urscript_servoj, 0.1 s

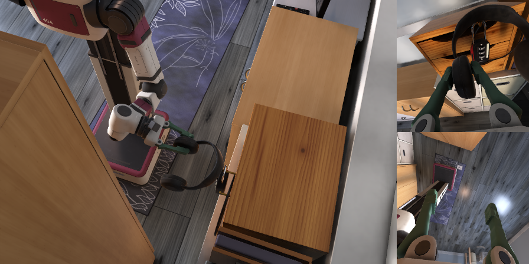R joints 13 133 119 -45 82 -155, 271 -287 432, 0 0 -100, 0 -100 0, 100. L joints 8 20 110 -57 -108 -112, 330 497 259, -4 96 -28, 100 4 1, 32. Torso joints 931. Camera 791 679 1374, -41 -13 -90, -32 95 1
servoj([0.2287, 2.3299, 2.0802, -0.7895, 1.4289, -2.7104]) # right
rq_move(0) # right
servoj([0.1321, 0.3513, 1.9157, -1.0015, -1.8765, -1.9499]) # left
rq_move(172) # left
set_torso([0.931])

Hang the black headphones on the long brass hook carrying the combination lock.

servoj([0.2311, 2.3250, 2.0800, -0.7931, 1.4327, -2.7082]) # right
servoj([0.1288, 0.3737, 1.9204, -0.9526, -1.8945, -1.9332]) # left
rq_move(255) # left
